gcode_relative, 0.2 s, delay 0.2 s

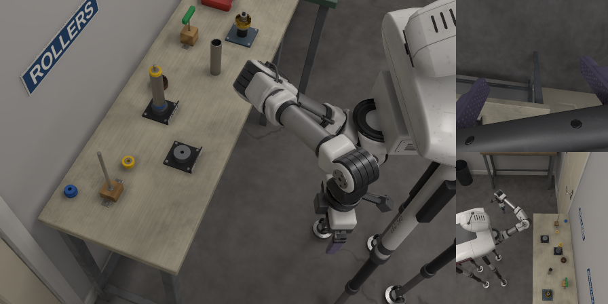R 402 265 297, 0 0 -100, 0 100 0, 110. Base. Camera 669 686 1224, -5 -55 -84, -100 3 4

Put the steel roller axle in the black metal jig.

M100 (base) 5.3 13.1 0.0
